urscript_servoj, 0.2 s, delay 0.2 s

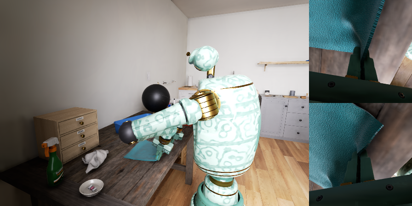R joints 40 36 -73 135 59 -117 171, 347 -96 29, 36 12 -92, -71 -61 -36, 3. L joints 79 29 -110 132 67 -100 52, 349 78 28, 33 -8 -94, -94 -1 -33, 3. Torso joints 278. Base. Camera -23 922 539, 42 -89 -19, -91 -42 0
servoj([0.6998, 0.6275, -1.2698, 2.3577, 1.0314, -2.0362, 2.9795]) # right
rq_move(248) # right
servoj([1.3843, 0.5066, -1.9234, 2.2957, 1.1664, -1.7483, 0.9106]) # left
rq_move(248) # left
set_torso([0.278])
set_base([0.000, 0.000, 0.0000])

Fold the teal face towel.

servoj([0.7554, 0.5919, -1.1888, 2.4202, 1.2793, -2.2471, 2.9249]) # right
rq_move(247) # right
servoj([1.4856, 0.5162, -1.8698, 2.3544, 1.3312, -1.7823, 0.9230]) # left
rq_move(246) # left
set_base([0.000, 0.000, 0.0001])
